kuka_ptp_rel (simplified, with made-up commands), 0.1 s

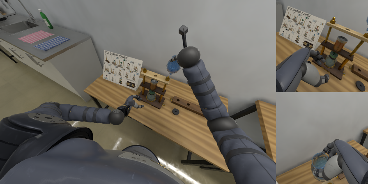R joints 54 7 -43 102 0 -99 107, 645 -18 1138, 55 47 -69, 65 -76 0, 31, tips 14 15 124, 14 77 125, 6 45 63, -10 42 56, -22 42 51. L joints 19 53 -70 134 -23 -70 143, 421 121 911, 47 -61 -64, -79 -62 0, 37, tips 15 -21 124, 24 -73 126, 6 -73 125, -10 -40 66, -22 -39 59. Torso joints 749. Base. Camera 120 26 1452, 56 21 -80, 35 -94 0

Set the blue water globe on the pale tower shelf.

R: PTP_REL {A1 0.16, A2 -1.67, A3 -1.09, A4 -0.34, A5 0.18, A6 0.49, A7 -0.28}
R: GRIP(16.0)
L: GRIP(37.6)
